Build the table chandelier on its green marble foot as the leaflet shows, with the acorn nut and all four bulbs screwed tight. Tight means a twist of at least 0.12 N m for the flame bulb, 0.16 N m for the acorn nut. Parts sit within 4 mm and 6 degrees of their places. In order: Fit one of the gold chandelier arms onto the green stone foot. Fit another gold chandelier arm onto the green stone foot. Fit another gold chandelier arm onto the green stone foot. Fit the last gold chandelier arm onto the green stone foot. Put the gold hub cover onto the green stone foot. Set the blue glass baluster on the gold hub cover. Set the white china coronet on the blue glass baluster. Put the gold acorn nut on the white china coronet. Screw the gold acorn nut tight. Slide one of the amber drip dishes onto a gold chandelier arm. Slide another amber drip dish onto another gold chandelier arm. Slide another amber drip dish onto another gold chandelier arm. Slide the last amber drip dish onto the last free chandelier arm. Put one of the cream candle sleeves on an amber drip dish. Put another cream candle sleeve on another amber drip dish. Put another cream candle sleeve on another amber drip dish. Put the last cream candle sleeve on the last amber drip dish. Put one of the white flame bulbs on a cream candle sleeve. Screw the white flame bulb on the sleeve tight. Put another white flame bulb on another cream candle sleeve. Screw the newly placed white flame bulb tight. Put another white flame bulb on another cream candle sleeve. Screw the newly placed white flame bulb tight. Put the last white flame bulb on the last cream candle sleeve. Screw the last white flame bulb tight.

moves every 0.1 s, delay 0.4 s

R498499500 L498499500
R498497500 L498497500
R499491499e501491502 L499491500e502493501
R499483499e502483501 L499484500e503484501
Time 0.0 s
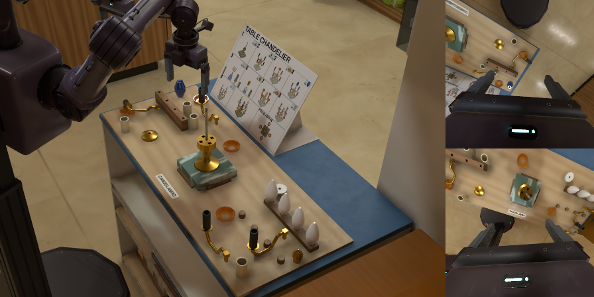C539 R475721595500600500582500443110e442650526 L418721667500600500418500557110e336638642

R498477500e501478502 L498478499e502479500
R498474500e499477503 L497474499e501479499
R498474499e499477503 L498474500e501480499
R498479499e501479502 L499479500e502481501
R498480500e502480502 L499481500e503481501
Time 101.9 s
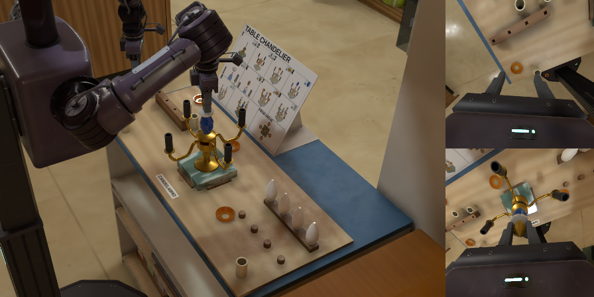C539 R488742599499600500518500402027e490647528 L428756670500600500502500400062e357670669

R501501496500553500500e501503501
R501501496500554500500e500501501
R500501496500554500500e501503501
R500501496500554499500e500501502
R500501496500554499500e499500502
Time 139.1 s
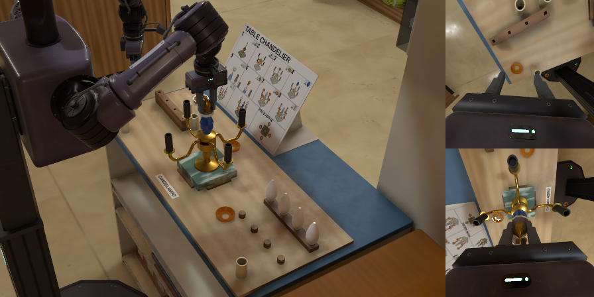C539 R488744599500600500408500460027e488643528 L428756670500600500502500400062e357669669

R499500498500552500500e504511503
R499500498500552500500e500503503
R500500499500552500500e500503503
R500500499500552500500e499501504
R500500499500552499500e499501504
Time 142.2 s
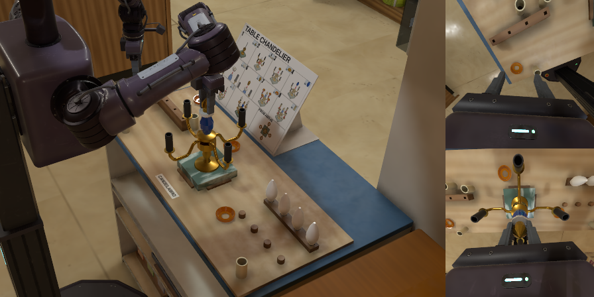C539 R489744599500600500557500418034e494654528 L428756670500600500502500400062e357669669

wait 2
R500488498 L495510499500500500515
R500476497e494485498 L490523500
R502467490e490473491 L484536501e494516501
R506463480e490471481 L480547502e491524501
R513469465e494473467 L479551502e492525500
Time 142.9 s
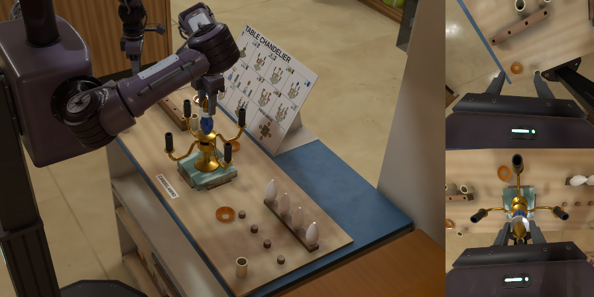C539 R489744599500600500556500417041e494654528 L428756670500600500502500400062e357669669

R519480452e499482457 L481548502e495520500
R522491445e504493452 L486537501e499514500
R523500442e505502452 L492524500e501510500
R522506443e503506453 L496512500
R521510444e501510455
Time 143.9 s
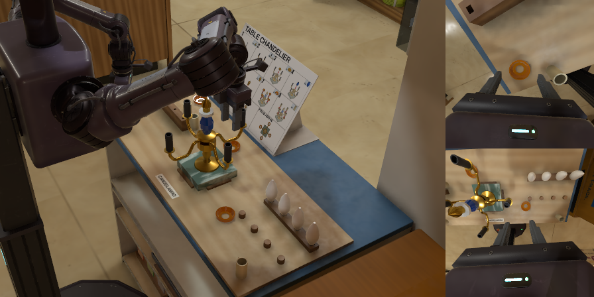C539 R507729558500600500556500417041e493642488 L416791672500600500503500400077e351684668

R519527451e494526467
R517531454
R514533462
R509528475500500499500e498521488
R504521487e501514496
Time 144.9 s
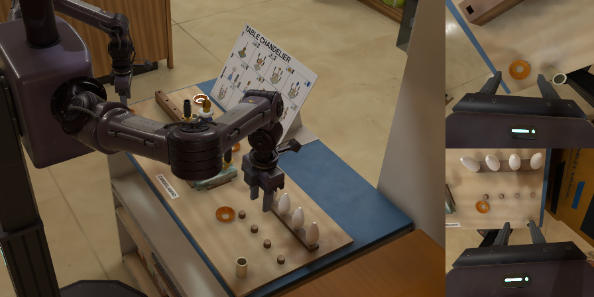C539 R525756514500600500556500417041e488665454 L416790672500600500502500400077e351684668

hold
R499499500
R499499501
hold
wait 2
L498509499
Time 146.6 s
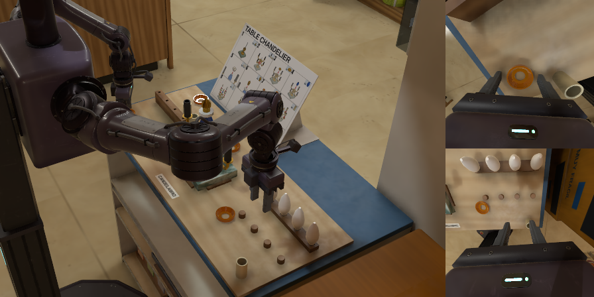C539 R525756515500600500556500417041e488666454 L415801672500600500502500400077e356686670

L500499500500500500460
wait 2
L499500499500500500460
L499500499500500500460
L499500499500500500490
L499500499500500500490
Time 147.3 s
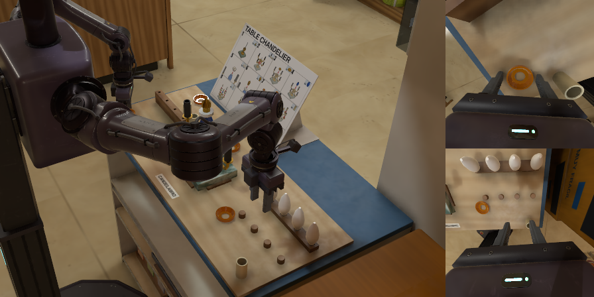C539 R525756515500600500556500417041e488666454 L415802672500600500502500400071e357686670

L499500499500500500490
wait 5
L499500500500500500510
L499500500500500500509
hold
hold
hold
L499499499
L499499499500496500500
L500499499500490500500
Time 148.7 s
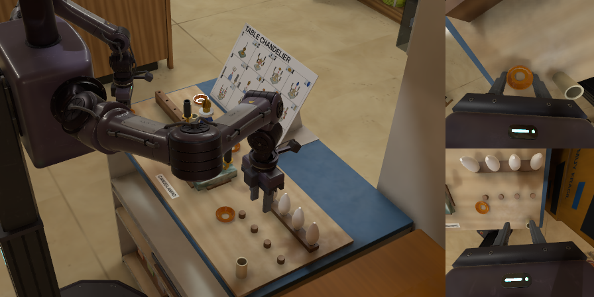C539 R525756515500600500556500417041e488666454 L415802672500600500502500400061e357686670

L500499499500488500500
L499499500500489500500
L499499500500492500500
hold
hold
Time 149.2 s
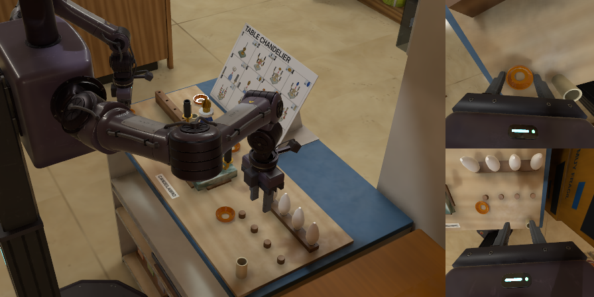C539 R525756515500600500556500417041e488666454 L415802672500600500511500401062e357686670

L499500499500500499460
L499500499500500499460
L499499500500500500460
hold
hold
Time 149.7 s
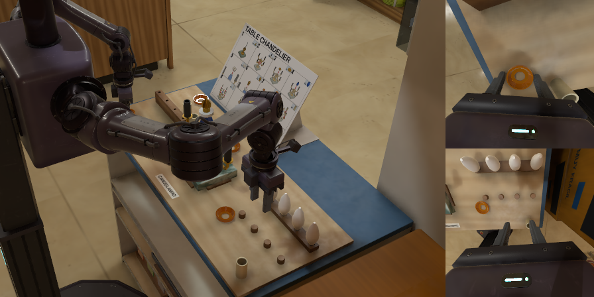C539 R525756515500600500556500417041e488666454 L415802672500600500521500402062e357687670

L499499499501500500460
L499499499500500500490
L499500499500500500490
L500500500500500500490
hold
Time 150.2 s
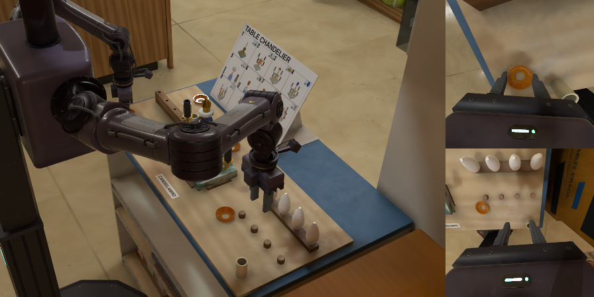C539 R525756515500600500556500417041e488666454 L415802672500600500521500402051e356687670

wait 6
L499500500
hold
hold
L499490500
L499478499
L503466491
L507460482500501500500
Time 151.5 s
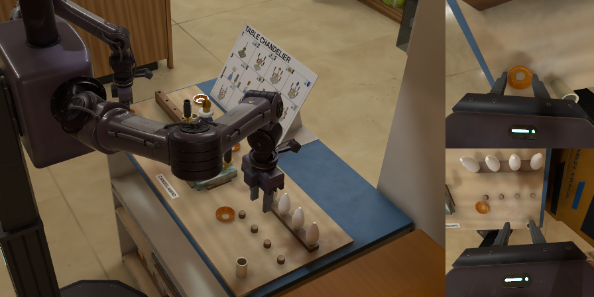C539 R525756515500600500556500417041e488666454 L415802672500600500521500402051e356687670

L513459472
L518461463500502501500
R500500499e502499503 L521465457e525489506
L522467455500502500500
L522469454500504500500
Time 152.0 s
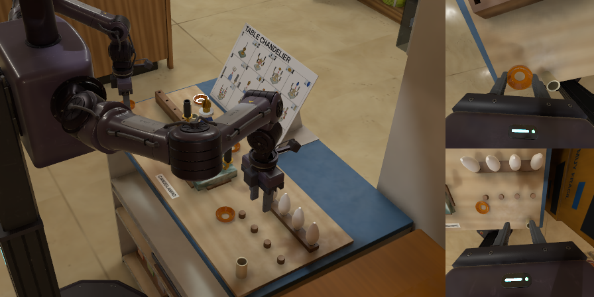C539 R525756515500600500556500417041e488666454 L417788669500600500520500402050e351684668

L522472453499504500500e544480502
L522474452499504500500e551465497
L522474452500504500500e554462491
L523476451500504500500e554467486
L523478451499504500500e553469479
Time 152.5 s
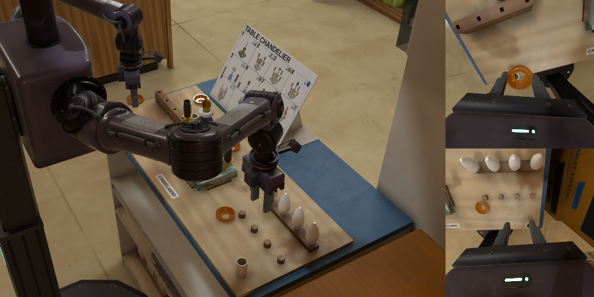C539 R525756515500600500556500417041e488666454 L429769646500600501516501401050e364679671

L523480451499504500500e550474476
L523481451500503500500
L524483449500503500500e548485469
L524487450e543481463
L523493452499502499500e538486463
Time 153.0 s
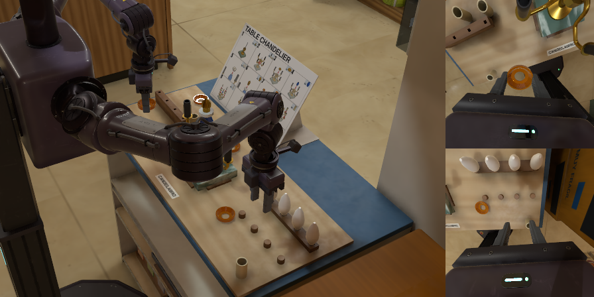C539 R525756515500600500556500417041e488666454 L443755619500600501508501400050e392660665

L520499457499502499500
L513507471
L506511486
L501508496
hold
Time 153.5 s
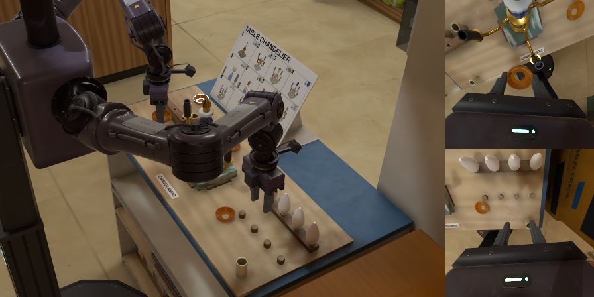C539 R525757514500600500556500417041e488666454 L457748592500600501503501400050e418650647

hold
L499499500
hold
L499503501
L499507502
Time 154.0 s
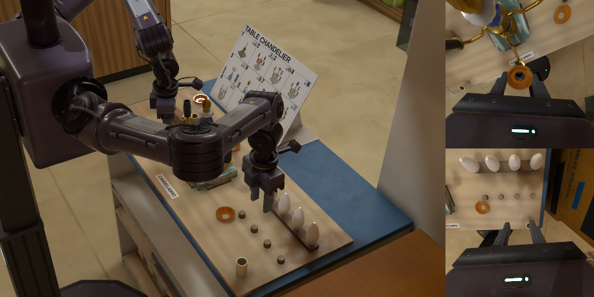C539 R525756515500600500556500417041e488666454 L461752583500600501503501400050e426653641

L499512501
L499516501
L499523501
L499529500
L499525500
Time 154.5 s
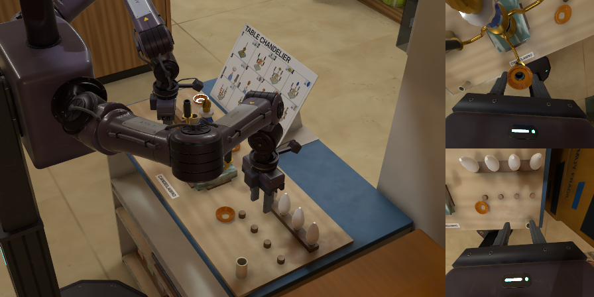C539 R525756514500600500556500417041e488666454 L462753583500600501503501400050e426653641

L499515500
L499507500
hold
L499500501
hold
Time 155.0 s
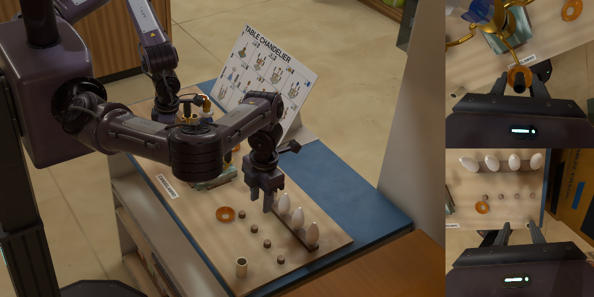C539 R525757515500600500556500417041e488666454 L462766583500600501502501400050e430661640

L499500501500500500527
hold
hold
hold
hold
hold
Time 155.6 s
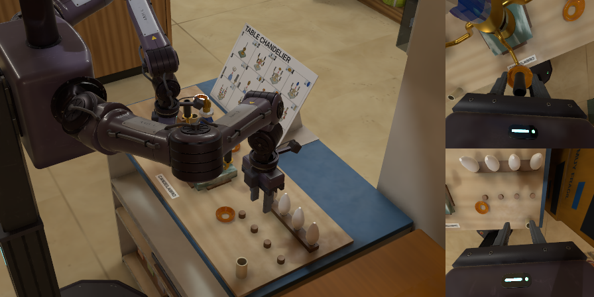C539 R525756515500600500556500417041e488666454 L462768583500600501502501400050e431662640

hold
hold
hold
hold
hold
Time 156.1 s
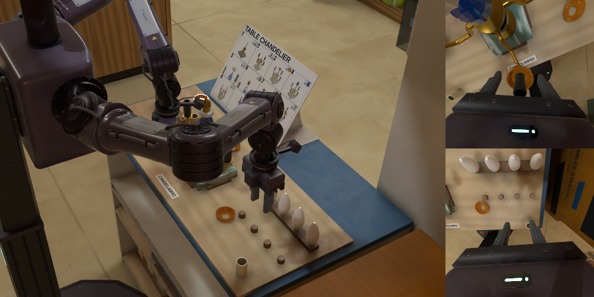C539 R525756515500600500556500417041e488666454 L462768584500600501503501400077e431662640

L498499501
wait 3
R492506509500500500537 L498488500
R485514519501499499500e508506509 L498474501e493483501
R478523529502497497500e511514510 L498462508e485476506
R472530537503496495500e514518514 L496456517e476474514
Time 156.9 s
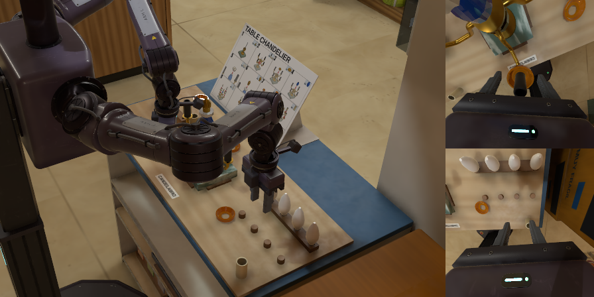C539 R525756515500600500556500417041e488666454 L462768584500600501502501400077e431662640

R470534542505495492500e516520519 L494459533
R470537544507495491500e516521522 L492466548
R472538542506495493500e517521527 L491476557
R475537537505496495500e518519533 L491484560
R483531526503498496500 L491490561
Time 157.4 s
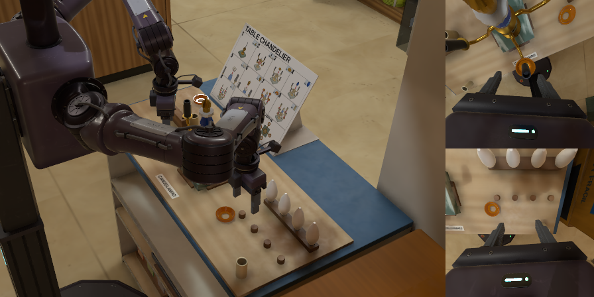C539 R514769529506600504560500420074e492671459 L461750589500600501502501400077e423652643

R491523514502499498500 L491495561
R496512506 L490498561
L490501561
L491505561e475507509
L491508562500500500500
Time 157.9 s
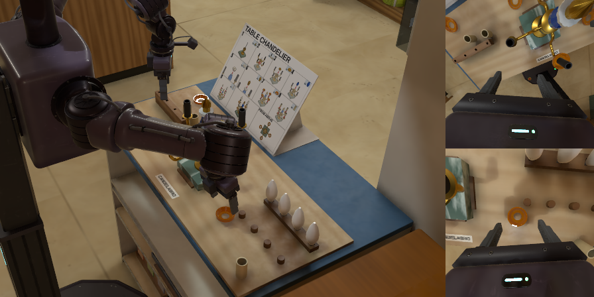C539 R502788548515598512565499424078e501681474 L456740622500600500502500400077e398648658

L492511561
L491515559
L492520555
L493523548
L495523532
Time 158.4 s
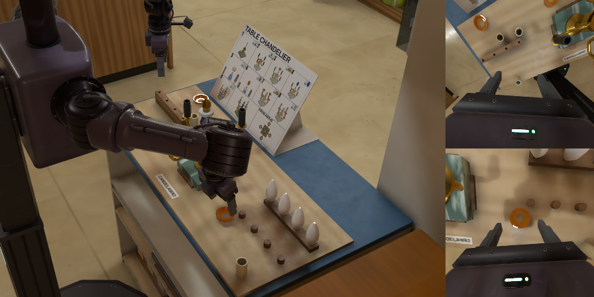C539 R501790548515598513566500425078e502683476 L451742656500600499502499400077e380653665

L498520516
L500511505e505509502
hold
L499499498
hold
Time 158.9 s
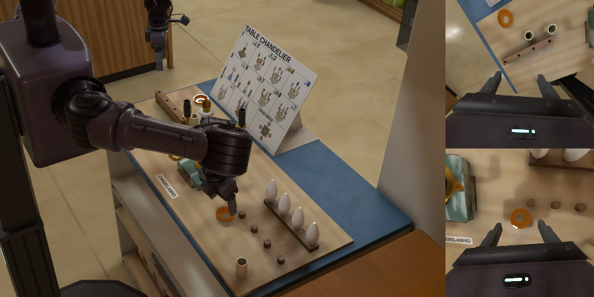C539 R501790549515598513566500425078e502683476 L447754681500600499502499400077e377660668

hold
hold
L500499498
hold
L500499498
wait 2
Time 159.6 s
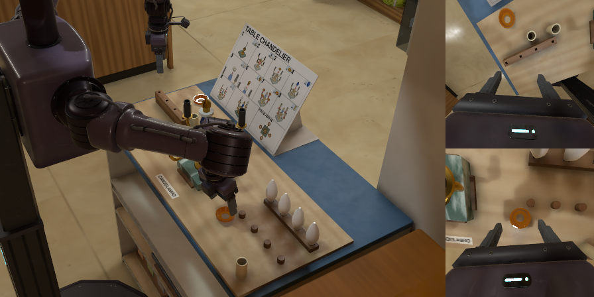C539 R501790548515598513566500425078e502683476 L447756682500600500502500400077e378662669

hold
R501508500500499499500
R503517501
R503519501
R503517501
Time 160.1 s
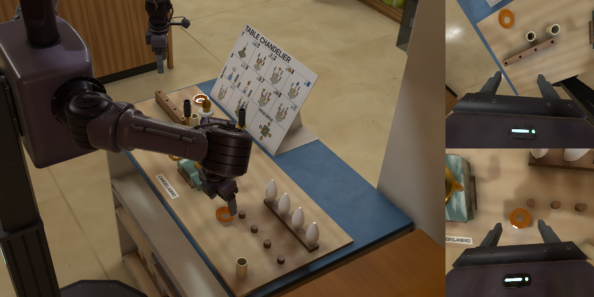C539 R501790548515598513566500425078e502683476 L447756681500600500502500400077e378662669

R501514501
R500511501
R500506500
hold
hold
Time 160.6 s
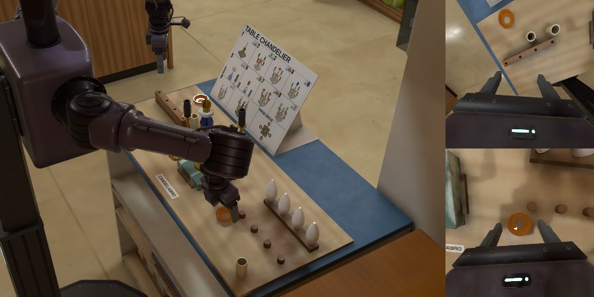C539 R503799550516598513566500425078e502687479 L447756681500600500502500400077e378662669

R500500499500500500460
R500500499500500500460
R499499499501500500460
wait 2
R500500499500500500460
R500500499500500500490
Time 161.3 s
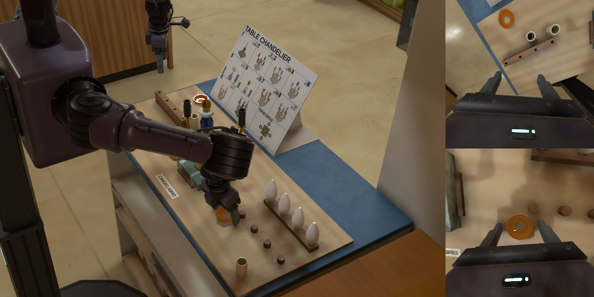C539 R504801550516598513566499425078e503689480 L447756681500600500502500400077e378662669

R499500499500500500490
R499500499500500500490
hold
hold
hold
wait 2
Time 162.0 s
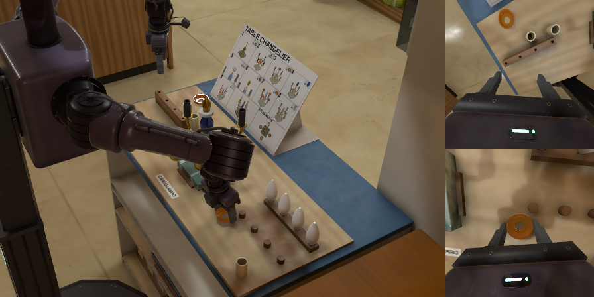C539 R503801550516598514566500425055e502689480 L447756681500600500502500400077e378662669

R499489499
R499477499
R500464500
R500454501500499500500
R500447503499497500500
R500444506499495500500e498474498
R500443510499494500500e499473502
R500443514499494500500e500476506
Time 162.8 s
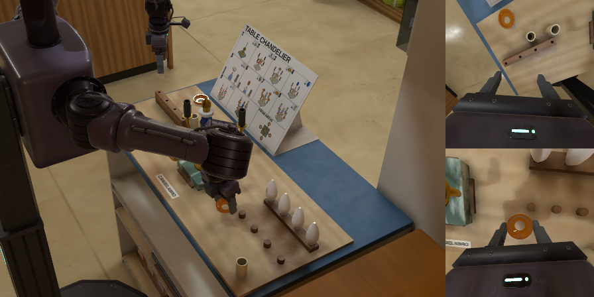C539 R503789550516598514567500425055e502685476 L447756681500600500502500400077e378662669

R501447521500494500500e501475515
R502454528500494500500
R502469534500496500500
R501486537500497500500
R501501529
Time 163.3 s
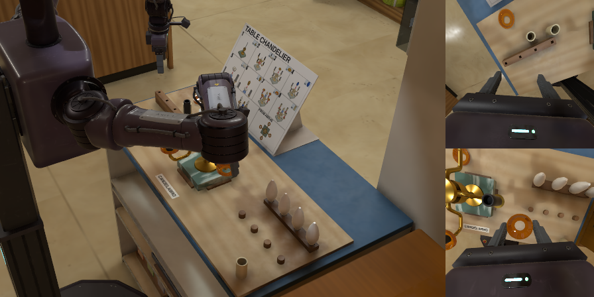C539 R504758555514598515574500432055e500672474 L447756681500600500502500400077e378662669

R501509517
R500507506
hold
R499500498
hold
